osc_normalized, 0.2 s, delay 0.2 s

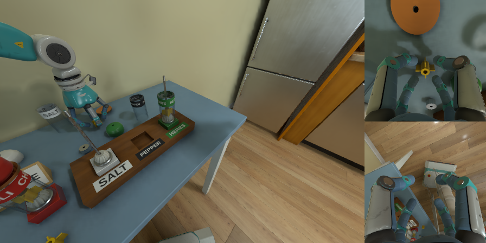R 296 -414 1125, -1 0 -100, -80 59 1, 49, tips 0 -31 123, 32 0 123, 0 31 123, -32 0 123. L 541 211 845, 0 0 -100, 58 -81 0, 38, tips 0 26 123, 26 0 123, 0 -26 123, -26 0 123. Base. Head -13 42. Camera 158 -18 1129, 73 -16 -67, -22 -98 0

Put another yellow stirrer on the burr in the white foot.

[0.000, 0.000, 0.000, 0.000, 0.000, 0.000, 0.21, 0.000, 0.000, 0.000, 0.000, 0.000, 0.000, 0.000, 0.000, 0.000, 0.000, 0.000, 0.000, 0.000, 0.000, 0.000, 0.000, 0.000, 0.000, 0.52, 0.000, -0.001, 0.007, 0.007, 0.000, 0.011, 0.000, -0.007, 0.011, -0.007, 0.000, 0.011, 0.000, 0.000, 0.000, 0.000, 0.000]
